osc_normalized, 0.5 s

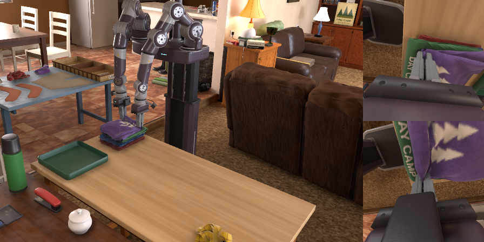R 351 -65 891, 1 10 -99, 100 0 1, 7. L 359 72 891, 4 0 -100, 100 -1 4, 7. Base. Camera 1687 1287 1711, -75 -52 -40, -59 81 5

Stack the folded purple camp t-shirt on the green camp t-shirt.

[-0.007, 0.000, 0.018, 0.010, -0.002, -0.002, 0.16, -0.012, 0.001, 0.023, -0.010, -0.002, -0.003, 0.50, 0.000, 0.000, 0.000]
